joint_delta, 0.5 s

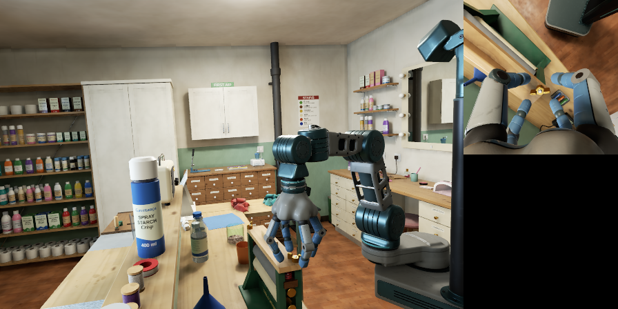R joints -57 -23 13 81 0 87 -69, 215 515 242, 0 0 -100, -86 51 0, 60, tips 0 -39 157, 40 0 158, 0 40 158, -41 0 158. Torso joints 587. Base. Camera -165 1047 564, 74 -66 -10, -67 -74 -6

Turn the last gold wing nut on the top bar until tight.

R505495508490498502463489t500508500i491500500m500491500r511500500 B500500500
